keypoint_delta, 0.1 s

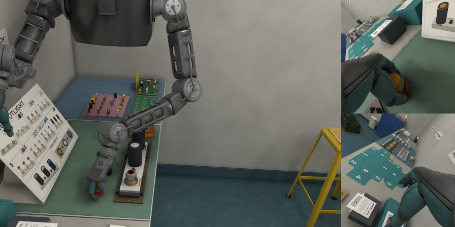R -409 463 634, 0 100 0, -3 0 -100, 96, tips 15 -12 123, 21 106 124, 4 106 125, -13 107 122. L -224 791 833, -1 100 0, 38 0 93, 34, tips 15 -21 125, 24 -70 125, 7 -70 126, -10 -43 55. Base. Camera 1626, 2 48 87, 100 -5 0

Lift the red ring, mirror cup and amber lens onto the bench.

R500500500 L501501500495500488505500512t499500500i500500501m500501500r500500500 B500500500
